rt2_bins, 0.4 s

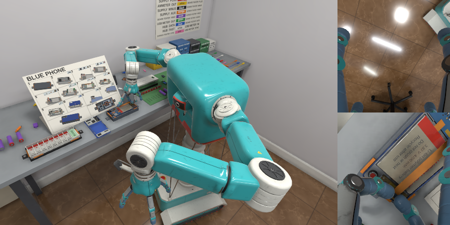R 333 -240 46, 11 4 -99, 37 -93 0, 5, tips 0 -9 111, 82 0 119, 0 10 111, -75 0 122. L 423 413 155, 0 0 -100, 0 -100 0, 126, tips 0 73 123, 73 0 123, 0 -73 123, -73 0 123. Base. Camera 500 718 729, -31 -72 -62, -93 36 6

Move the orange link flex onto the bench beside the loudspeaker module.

0 117 104 156 129 131 124 255 128 124 131 130 128 126 128 134 132 124 128 126 128 128 128 128 128 128 0 128 128 128 128 128 128 128 128 128 128 128 128 128 128 128
